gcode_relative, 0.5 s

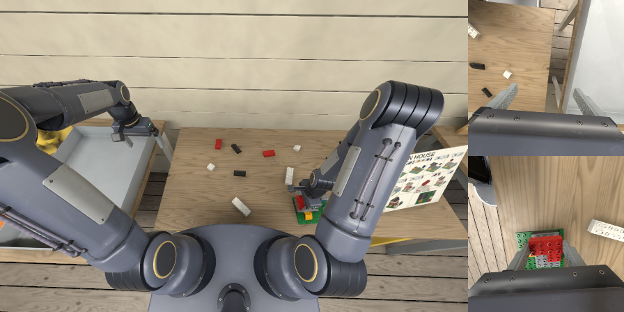R 309 -294 76, 0 0 -100, 100 9 0, 62. L 437 344 307, 0 0 -100, 0 100 0, 110. Base. Camera 43 2 835, 55 1 -83, 2 -100 0

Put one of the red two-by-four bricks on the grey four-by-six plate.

T1 G91 G1 X0.7 Y-2.0 Z-14.6 A0.0 B0.0 C0.0 S52.4
